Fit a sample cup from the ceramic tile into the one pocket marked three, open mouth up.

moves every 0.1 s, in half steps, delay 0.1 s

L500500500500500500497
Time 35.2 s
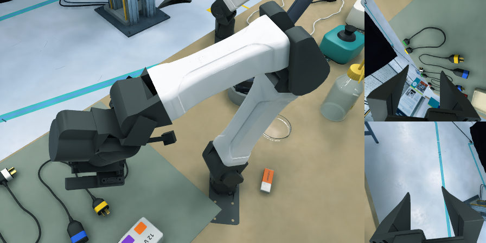C552 R480640488435576499445454570075 L462639330446578532511544411075

L504498509501500497500
L512494521503502492494
L523488540507504486500
L534482559507506481493
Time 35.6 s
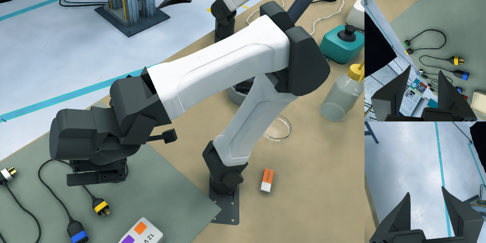C552 R480640488435576499445454570075 L463639333448579533511545411066

L541476580507506477500
L551474597505506473493
L560474611503508472500
L562478617500508471494
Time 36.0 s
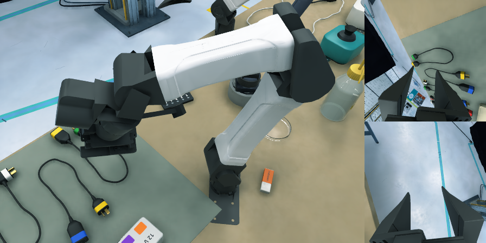C552 R480640488435576499445454570075 L471636347462584540515548413052

L566482619496506473500
L568486619495504476494
L569490620494504477500
L567492621492504477493
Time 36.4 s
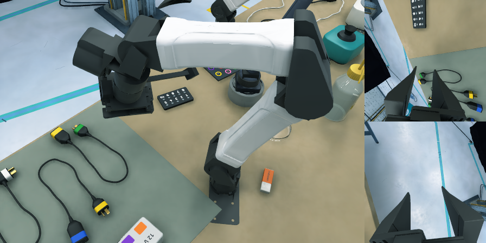C552 R480640488435576499445454570075 L481634368478589540518544412040

L565498622490504478500
L562504621488504479494
L564510620486506480500
L562512621485506483493
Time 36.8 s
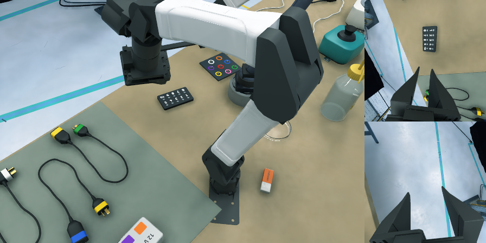C552 R480640488435576499445454570075 L492634388491593536521538410027

L564516620482506484500
L566522615481504487497
L568532614479504488500
L567538612477506489500
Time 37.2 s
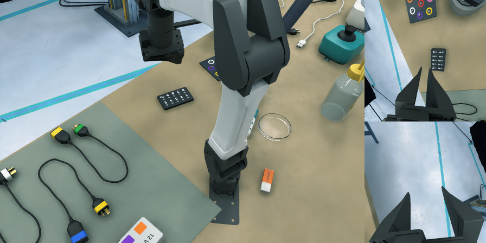C552 R480640488435576499445454570075 L502637409500596528521527406017

L565550609474506492500
L566560604472506496500
L562570586471506498500
L552576564474508501500
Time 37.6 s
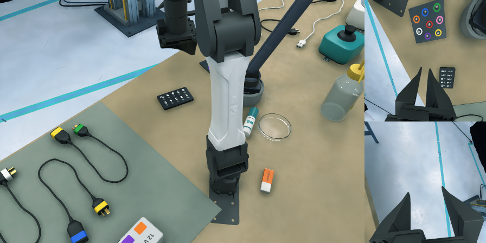C552 R480640488435576499445454570075 L513645427506599515519513403017

L539572542478506504500
L528562522482504504500
L517544512486504504500
L509526505493502503500
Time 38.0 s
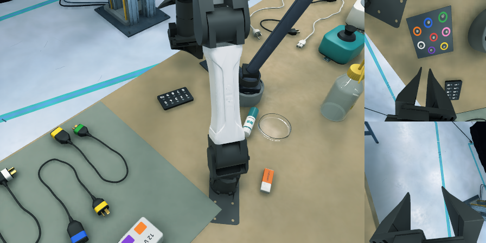C552 R480640488435576499445454570075 L519656434505600503516502401017

L503514503
hold
hold
L512510503501500497500
L531510505503500492500
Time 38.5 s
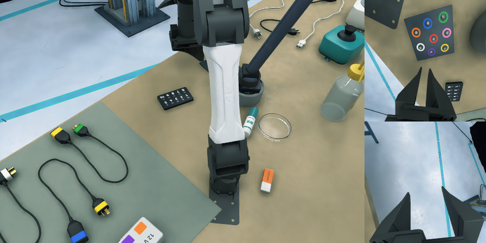C552 R480640488435576499445454570075 L520657435504600502515501401017

L546516503505500487500
L554522497504502485500
L548520495503502488500
L540510497504500489500
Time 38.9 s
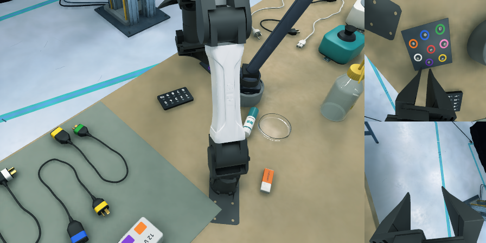C552 R480640488435576499445454570075 L526661435511599503514501401017

L529500500
L518496501505500496500
hold
hold
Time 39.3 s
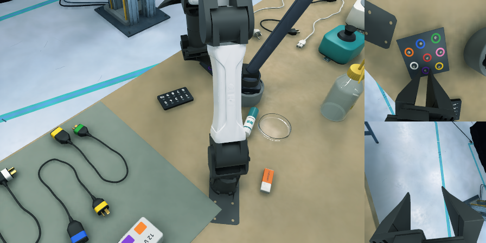C552 R480640488435576499445454570075 L530663434514599504514502401017

hold
L503494503
L499496503502500499500
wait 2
L499500503501502506500
L496504502500502513500
L494506501499504518500
L496504500500506515500
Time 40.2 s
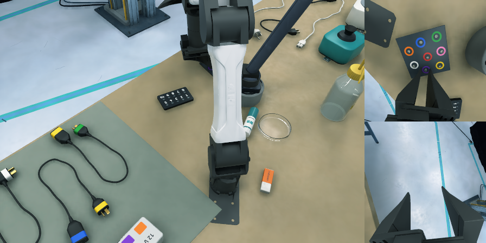C552 R480640488435576499445454570075 L529664434510599503514502401017

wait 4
L500496504502500499500
hold
hold
L506498504502502504500
L509498505501502506500
